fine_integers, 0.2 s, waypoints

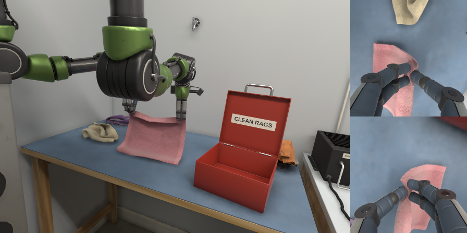R 547 -169 172, 13 0 -99, -93 -34 -12, 0, tips 0 -11 146, 12 6 147, -12 6 147. L 518 60 172, 13 0 -99, 98 12 13, 0, tips 0 11 145, 12 -5 146, -12 -4 146. Base. Camera -257 -481 397, 89 38 -25, 41 -91 7
54652,-16868,17230,-25079,17516,-1616,0,0,-1079,14586,1151,588,14695,-1151,607,14696,51791,5960,17201,20146,22731,1363,0,0,1094,14489,1151,-521,14606,-1152,-392,14635,0,0,0

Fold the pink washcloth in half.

57173,-16577,14748,-25006,17632,-1602,0,0,1647,13033,1151,-1484,13621,-1151,-1563,13544,54306,6352,14628,20200,22792,1274,59,0,-1360,13093,1152,1410,13575,-1152,1526,13554,-9,9,2
